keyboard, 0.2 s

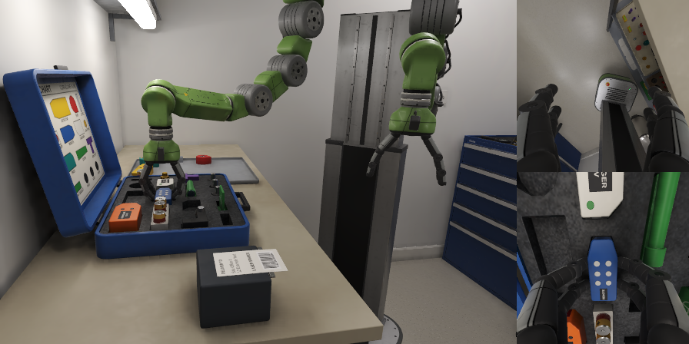R -246 310 905, 0 100 -1, 98 0 21, 36, tips 19 -26 147, 18 26 146, -18 27 146, -18 -26 146. L 337 199 769, 0 100 0, -93 0 37, 126, tips 18 74 147, 18 -74 147, -18 -74 147, -18 74 147. Base. Camera 1225, 1 26 97, 100 -3 0

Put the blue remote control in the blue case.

R> f1 x15 thumb 0 -9 4 index 0 12 6 middle 0 11 5 ring 0 -11 5
